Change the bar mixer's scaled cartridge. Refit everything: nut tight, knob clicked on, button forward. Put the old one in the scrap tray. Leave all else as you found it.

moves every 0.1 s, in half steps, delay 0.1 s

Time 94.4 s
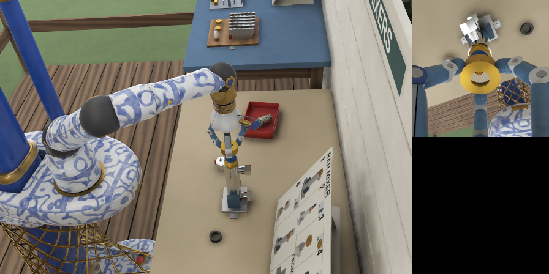C543 R487743500499600500414499449043t500470645i525515646m475515645e420667455

hold
R500500500
hold
hold
R499502502
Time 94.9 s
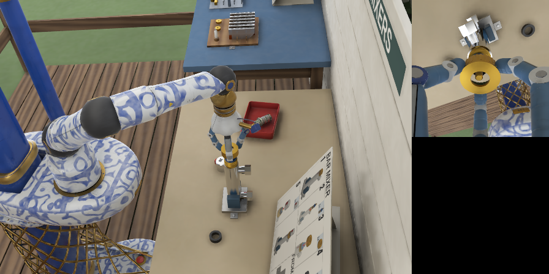C543 R487745500500600500414500449043t500470645i525515646m475515645e421668455

R499504502
R499504502
R499504502i468479479
R497508501
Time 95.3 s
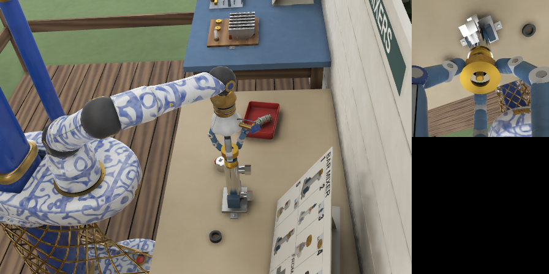C543 R487746501500600500414500449043t500470645i525515646m475515645e421668455

R498510499
R500510500
R500510500
R500510500
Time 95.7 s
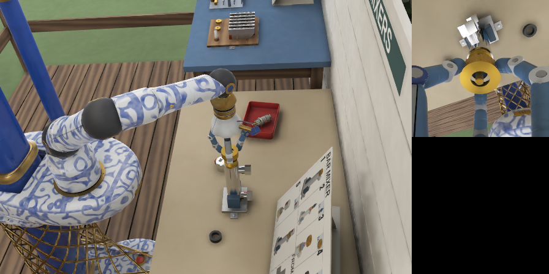C543 R487748501500600500414500449043t500470645i525515646m475515645e421668455

R500508500
R500508500
R500510500
R500510500
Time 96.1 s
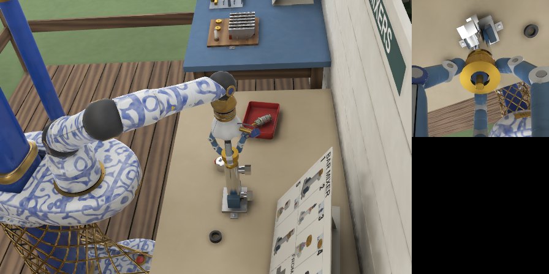C543 R487750501500600500414500449043t500470645i525515646m475515645e422669454

R500510500
R500510500
R500510500
R500510500
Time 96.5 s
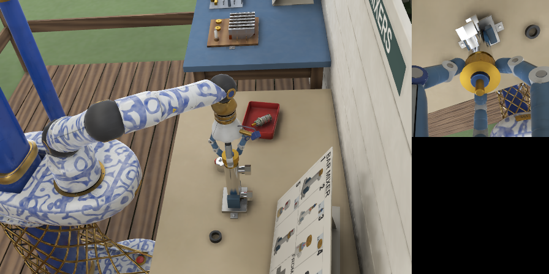C543 R487752501500600500414500449043t500470645i525515646m475515645e422670454

R498508499
R500506500
hold
hold
R500504500500540500500
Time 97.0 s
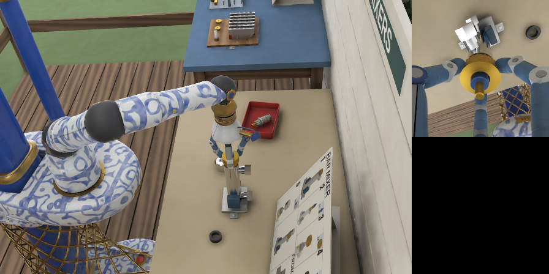C543 R487753501500600500414500449043t500470645i525515646m475515645e423670454

R500504500500580500500
R500504500501606498500
R500504500501614498500e492474526
R500504500503618499500
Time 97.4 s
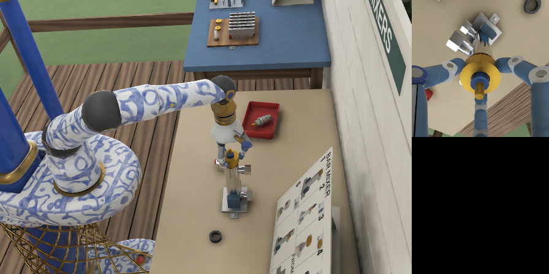C543 R487753501500600500400500503043t500470645i525514646m476515645e421666458

R500504500503618499500
R500504500503618499500
R500504500503618499500
R500504500503616499500
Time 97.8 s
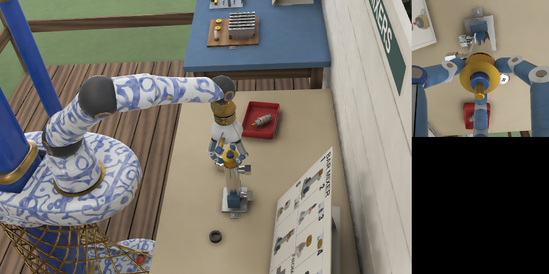C543 R487753501500600500428500569043t500470645i525514645m476515645e420660464

R500504500500616500500
R500504500500618500500
R500504500503618499500
R498502499503618499500e496486528
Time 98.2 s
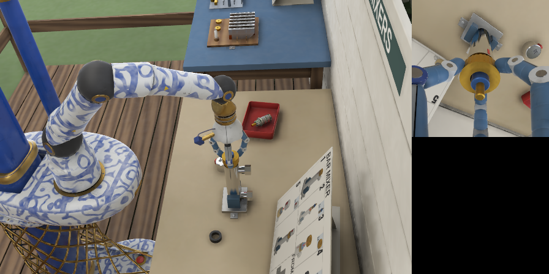C543 R487753501500600500503501600043t500470645i525514645m475515645e419655472

R498502499503618499500
R498502499501618498500
R497502501501618498500
R499502502501618498500
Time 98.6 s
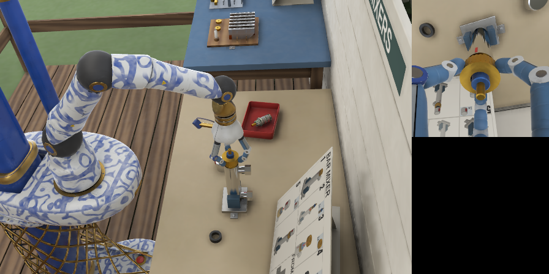C543 R487753501500600500576500565043t500470645i525515645m475515646e418652479

R499502502503618499500
R499502502503618499500
R499502502501618498500
R499502502501616498500
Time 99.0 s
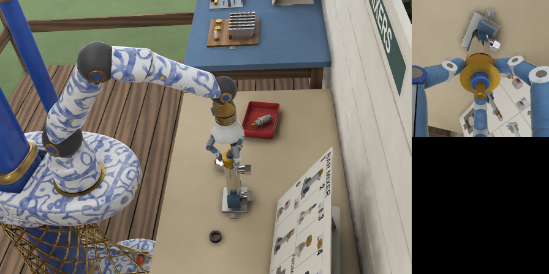C543 R487754500500600500597500476043t500470645i525514645m475515646e417651485

R499502502501616498500e497496521
R499502502501618498500
R498502503501618498500
R498502503501618498500
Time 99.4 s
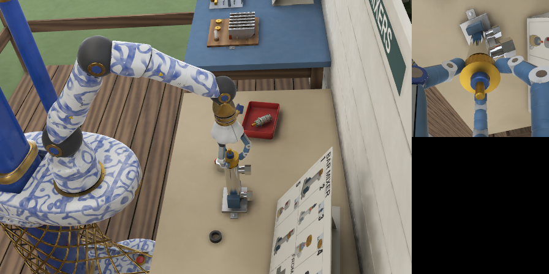C543 R487754500500600500547500412043t500470645i525515645m475515646e417650490

R499502502503616499500
R499502502503618499500i467480479m531480481
R501502503500618500500
R500502504500618500500
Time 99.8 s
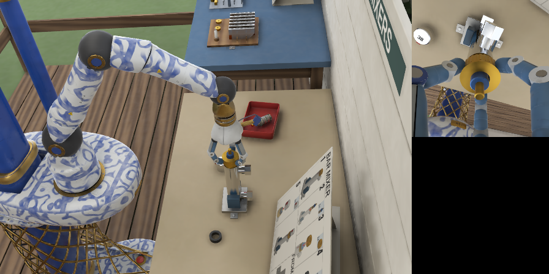C543 R487754500500600501476501403043t500470645i525514645m476515645e417649495

R500502504501616498500
R498502503501616498500
R501502503503610499500
R501502503502572501500e502500508
